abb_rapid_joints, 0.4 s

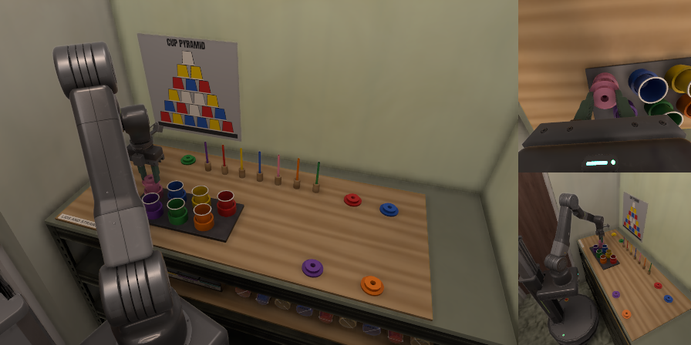R joints -56 46 79 0 54 39, 417 412 98, 1 0 -100, 29 -96 0, 38. Torso joints 476. Base. Camera -145 -439 826, 65 47 -60, 58 -82 -1
MoveAbsJ [-56.0,46.2,79.2,-0.2,54.3,39.2], vmax, fine, tool0;
g_MoveTo 38.5;
Set_torso [476.0];
Set_base [0.0,0.0,0.0];

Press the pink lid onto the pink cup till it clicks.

MoveAbsJ [-55.9,45.5,79.3,0.2,55.0,38.9], vmax, fine, tool0;
g_MoveTo 59.5;
Set_torso [474.7];
